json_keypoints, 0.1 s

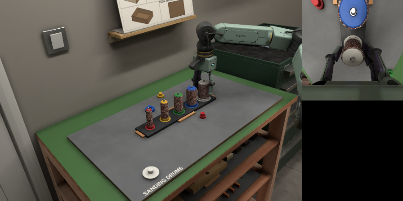R 684 -65 70, 0 0 -100, 100 0 0, 61. Base. Camera 43 733 579, 69 -54 -48, -65 -76 -7
{"arm": {"points": [684.3, -65.2, 189.6, 643.6, -64.8, 69.7, 724.5, -65.0, 69.5]}, "base": [0.0, 0.0, 0.000]}

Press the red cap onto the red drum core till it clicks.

{"arm": {"points": [684.4, -65.1, 189.8, 643.7, -64.7, 69.9, 724.5, -65.0, 69.7]}}
